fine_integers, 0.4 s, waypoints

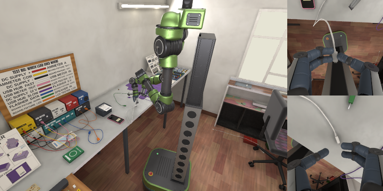R 446 -199 860, 1 -4 -100, 60 -80 4, 27, tips 0 -23 129, 12 21 130, -12 21 130. L 290 -49 1067, 0 0 -100, -29 -96 0, 7, tips 0 13 128, 12 -11 130, -12 -11 131. Base. Camera -78 1079 1757, 28 -82 -50, -94 -33 2
44557,-19891,86007,29411,9733,-120,2701,0,-2281,12927,1152,2129,13029,-1151,2130,13020,28965,-4941,106726,-31053,4679,10,662,0,1254,12799,1151,-1116,13026,-1152,-1120,13095,0,0,0

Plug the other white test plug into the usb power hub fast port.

44705,-21959,84687,27779,13609,-88,2733,0,-2276,12933,1152,2121,13037,-1151,2122,13028,28934,-4914,106737,-31053,4681,-5,0,0,828,12589,1152,-711,12819,-1151,-613,12866,2,0,-2
